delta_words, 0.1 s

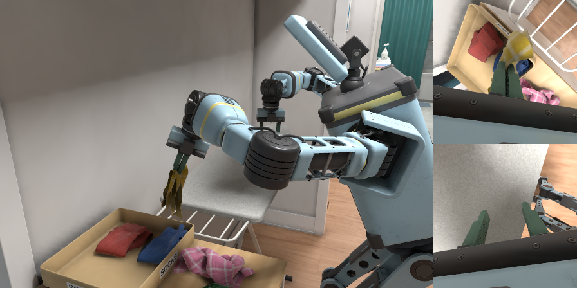R 220 454 1404, 0 100 0, 100 0 -4, 55. L -116 398 915, -38 93 -1, 92 38 3, 3. Base. Camera 1466, 0 33 95, 100 1 0

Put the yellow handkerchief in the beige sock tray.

R right 0 L left 9 near 6 cw 1 tipleft 1 close 3 B500500500
